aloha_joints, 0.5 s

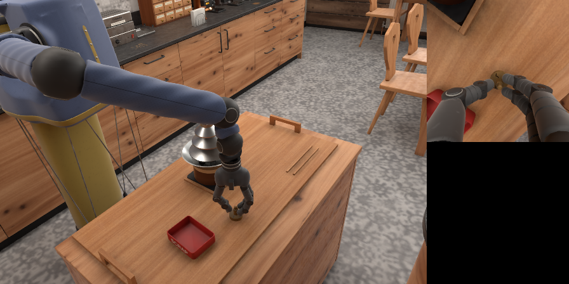R joints 100 20 -124 81 -61 13 127, 885 -126 58, 1 0 -100, 91 42 1, 15, tips 0 -19 176, 15 18 178, -15 19 178. Torso joints 717. Base. Camera 1296 -820 863, -47 69 -55, 85 51 -8
[1.737, 0.352, -2.165, 1.407, -1.056, 0.228, 2.211, 0.10, 0.000, -0.019, 0.176, 0.015, 0.018, 0.178, -0.015, 0.019, 0.178, 0.717, 0.000, 0.000, 0.000]

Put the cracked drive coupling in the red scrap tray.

[1.737, 0.349, -2.177, 1.407, -1.043, 0.229, 2.215, 0.00, 0.000, -0.013, 0.177, 0.015, 0.009, 0.178, -0.015, 0.010, 0.178, 0.717, 0.000, 0.000, 0.000]
